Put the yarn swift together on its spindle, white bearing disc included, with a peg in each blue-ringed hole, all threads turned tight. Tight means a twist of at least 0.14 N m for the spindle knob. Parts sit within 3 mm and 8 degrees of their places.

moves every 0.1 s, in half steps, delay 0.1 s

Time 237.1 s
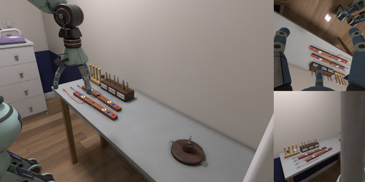C526 R448575413500600500428500570142t500418647i571541647m429541647e371473428

hold
B501498500
B504494500
B508489500
B511483500
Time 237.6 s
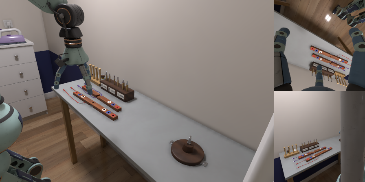C526 R449575413501600500428501570142t500418647i571541647m429541647e372473427

B515477500
B518473501
B520470501
B522468500
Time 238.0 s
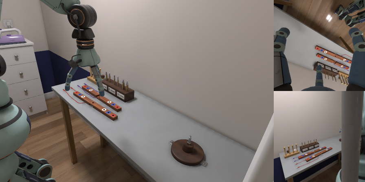C526 R462575411500600500428500570142t500418647i571541647m429541647e383473425

B523465500
B524464500
B524464501
B523466501
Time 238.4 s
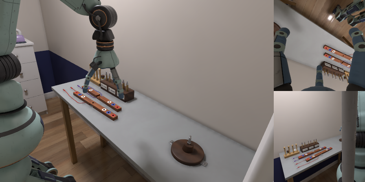C526 R483575407500600500428500570142t500418647i571541647m429541647e406473421

B521468500
B519471500
B517475500
B514479500
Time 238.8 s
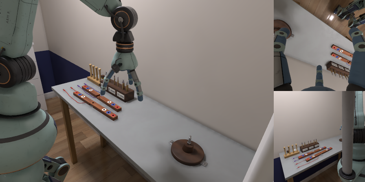C526 R498575404500600500428500570142t500418647i571541647m429541647e421473418

B510485500
B507490501
hold
hold
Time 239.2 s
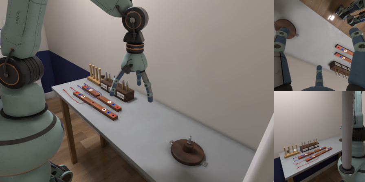C526 R504575403500600500428500569142t500418647i571541647m429541647e427473417

hold
hold
hold
hold
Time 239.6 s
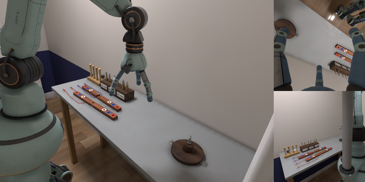C526 R503575403500600500428500569142t500418647i571541647m429541647e427473417

hold
hold
R491504522500496500500t500509500i492495500m508495500
R483508549500492500500t500512500i490494500m510494500
R475510574500488500500t500511500i490495500m509495500
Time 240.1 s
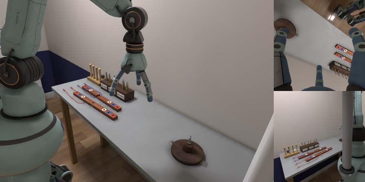C526 R502576407500600500427500568137t500423647i566538647m434538647e425473419

R469514589500486500500t500508499i491495499m509495499
R469514595500484500500t500506500i491495500m509495500
R468514597500482500500t500505500i491494500m509495500
R466516596503482499500t500506500i490494500m510494500
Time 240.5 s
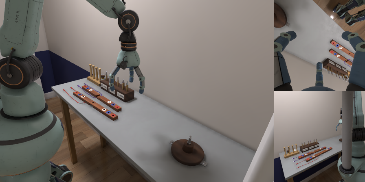C526 R497578423501600499421501561114t500434647i556532647m444532647e421472422

R466516596503482499500t500507500i490494500m510494500
R465514598502482501500t500508500i490495500m510494500
R467514599502484501500t500508500i490494500m510494500
R468516597502484501500t500508500i490494500m510494500
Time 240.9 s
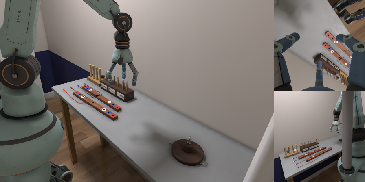C526 R488582448501600499412502548088t500443647i543525647m457525647e418471427

R466516596502482501500t500508500i495497500m505497500
R468516597502482501500t500508500i495497500m505498500
R468516597502484501500t500511500m504498500
R467514599502484501500t500503500i495497499m505497499
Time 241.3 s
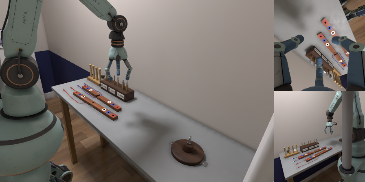C526 R482585466501600499407502537072t500452647i536521647m464521647e419472431

R467514599502482501500t500514497i480489494m520488494
R468516597503482499500t500503499i496498499m503498499
R468516597503482499500t500515497i487492496m513492496
R467516599502482501500t500499502i510506503m490506503
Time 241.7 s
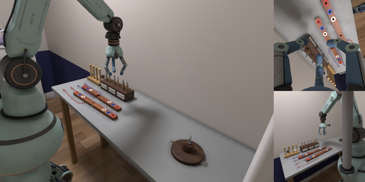C526 R475588488502600500403502525044t500463645i523513644m477513644e422475439

R468516597502484501500t500498501i509505502
R468516597502484501500
R467514599502482501500
R467514599502482501500
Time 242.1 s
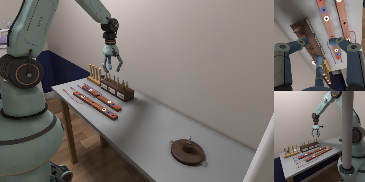C526 R466592512502600500401502511058t500463646i532518646m468518647e425482454

R466516596502482501500
R468516597503482499500
R468516597503484499500
R466516596502484501500
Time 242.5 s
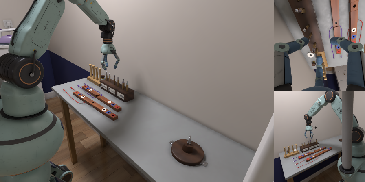C526 R460595531502600500400502498060t500462646i533519646m467519647e425488464

R466516596502482501500
R467514599502482501500
R468514597502484501500
R469516595503484499500
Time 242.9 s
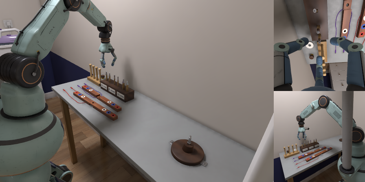C526 R452599556502600501401502484060t500462646i533519646m467519647e423504481

R469514589503484499500
R473512573502488501500
R484508552502494501500
R492504525
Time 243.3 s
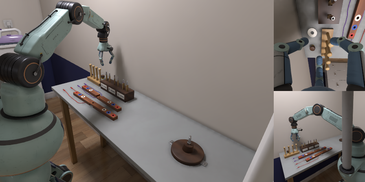C526 R445602573501600501403502474060t500462646i533519646m467519647e421518492

R497502507
R500500500
hold
R504502501
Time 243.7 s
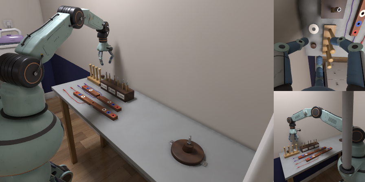C526 R445602575501600502404502474060t500462646i533519646m467519647e421519492

R513514511
R522532520
R522560520
R518582516500500500500
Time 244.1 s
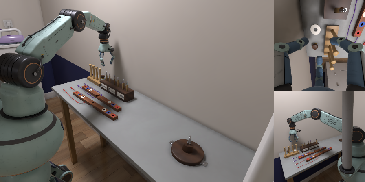C526 R448607578501600502404502474060t500462646i533519646m467519647e423528496

R511590511
R506588507
R503570503500500500500
R502552501
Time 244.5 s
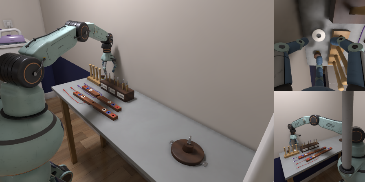C526 R450626580501600501404501474060t500462646i533519646m467519647e425540499

R500528500
hold
hold
hold
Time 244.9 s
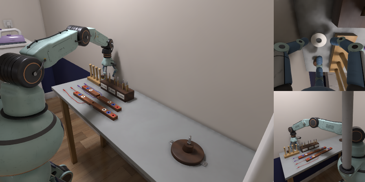C526 R450631580501600501404501474060t500462646i533519646m467519647e425542500

R502516501
R502532501
R502538501
R502536501t500505500i495497500m506497499
